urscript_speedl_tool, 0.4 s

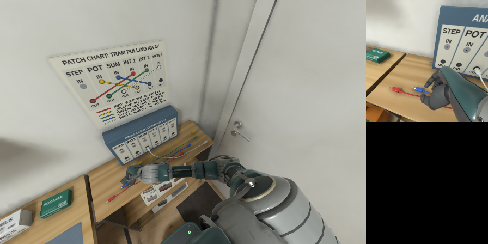R -284 681 228, -44 84 -31, -56 1 83, 9, tips 15 30 124, 16 64 125, 7 44 74, -10 41 66, -22 39 59. Base. Camera 735, 0 71 70, 100 0 0

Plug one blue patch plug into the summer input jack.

speedl(in_tool([0.005, 0.041, 0.083, 0.02, 0.00, -0.04]), a=5)
rq_move(231)
set_thumb([0.000, 0.000, 0.000])
set_index([0.000, 0.000, 0.000])
set_middle([0.000, 0.000, 0.000])
set_ring([0.000, 0.000, 0.000])
set_little([0.000, 0.000, 0.000])
set_base([0.000, 0.000, 0.000])
